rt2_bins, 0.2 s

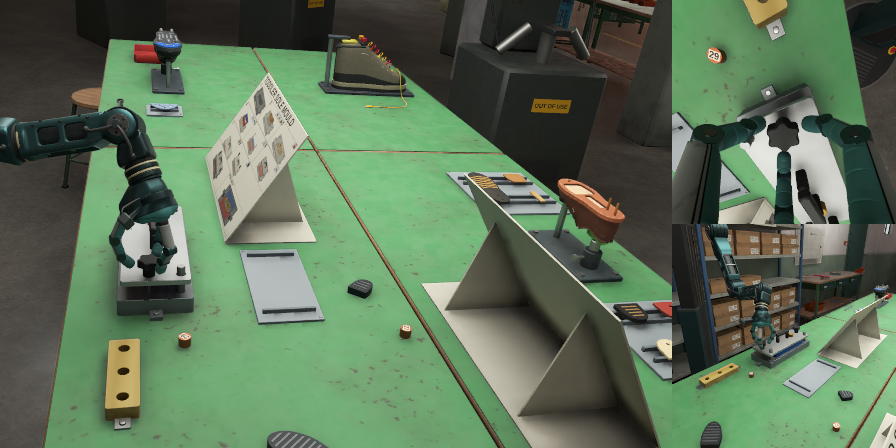R 320 -425 104, 0 1 -100, 17 98 1, 49, tips 0 -33 152, 28 16 152, -29 17 152. Base. Camera -485 -1200 746, 80 40 -44, 49 -86 11

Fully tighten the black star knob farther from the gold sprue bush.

0 128 128 128 127 128 200 185 128 132 128 125 127 128 132 126 128 128 128 128
